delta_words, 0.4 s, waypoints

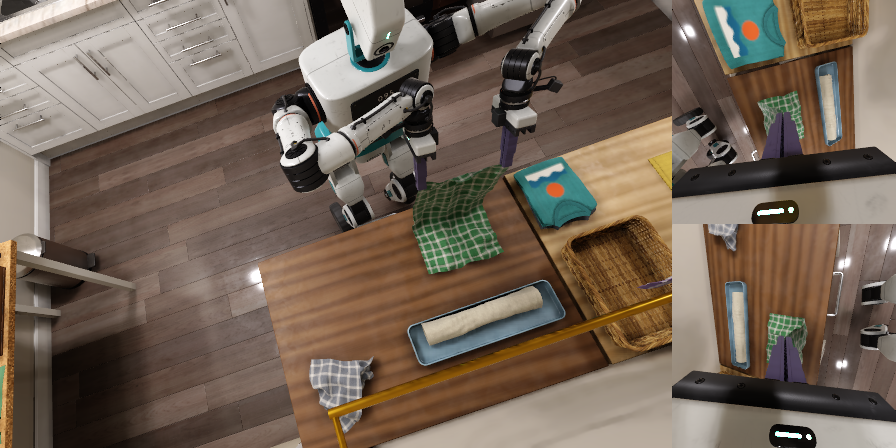R 107 904 436, 8 90 -42, -18 43 89, 2. L 335 903 489, 8 90 -42, 18 -43 -88, 2. Base. Camera 1976, -13 93 34, 99 14 0

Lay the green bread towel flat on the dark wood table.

R left 18 down 126 away 94 tipaway 23 tipleft 4 close 2 L left 19 down 127 away 95 tipaway 23 tipleft 5 close 1 B500500500
